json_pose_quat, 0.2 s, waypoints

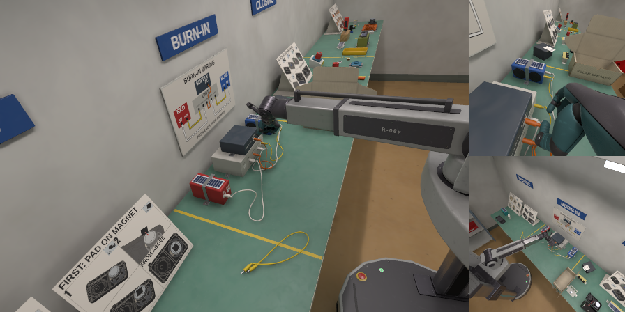R 677 -398 150, 45 -1 -89, -36 -92 -17, 2, tips 17 31 105, 19 63 105, 7 32 76, -8 29 70, -17 31 62. Base. Camera 452 616 785, 29 -76 -58, -96 -25 -15
{"arm": {"position": [0.677, -0.398, 0.150], "rotation": [0.041, -0.951, 0.202, -0.230], "gripper": 0.002, "thumb": [0.017, 0.031, 0.105], "index": [0.019, 0.063, 0.105], "middle": [0.007, 0.032, 0.076], "ring": [-0.008, 0.029, 0.070], "little": [-0.017, 0.031, 0.062]}, "base": [0.000, 0.000, 0.000]}

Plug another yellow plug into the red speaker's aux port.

{"arm": {"position": [0.668, -0.396, 0.166], "gripper": 0.004, "thumb": [0.017, 0.031, 0.104], "index": [0.018, 0.064, 0.105], "middle": [0.007, 0.036, 0.085], "ring": [-0.008, 0.030, 0.074], "little": [-0.017, 0.032, 0.068]}, "base": [0.000, -0.001, 0.000]}
